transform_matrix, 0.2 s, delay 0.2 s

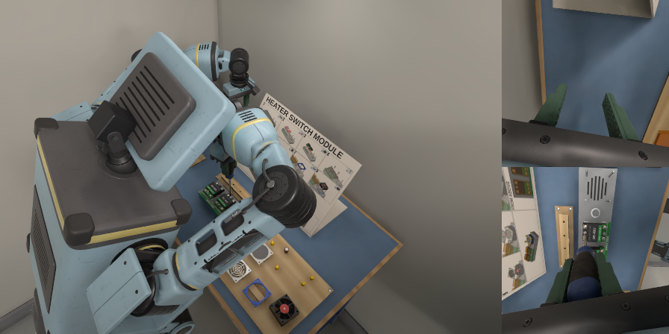R 385 9 210, 1 1 -100, -92 -39 -1, 29. L 600 317 126, 1 0 -100, -100 0 -1, 51. Base. Camera 79 -553 973, 36 53 -76, 85 -53 4
right matrix: 0.385 -0.923 0.006 0.385 -0.923 -0.385 0.007 0.009 -0.004 -0.008 -1.000 0.210; gripper: 0.029
left matrix: -0.005 -1.000 0.006 0.600 -1.000 0.005 -0.004 0.317 0.004 -0.006 -1.000 0.126; gripper: 0.051
base: 0.000 0.000 0.000

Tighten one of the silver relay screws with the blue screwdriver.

right matrix: 0.974 -0.226 0.006 0.384 -0.226 -0.974 0.006 0.009 0.004 -0.007 -1.000 0.211; gripper: 0.000
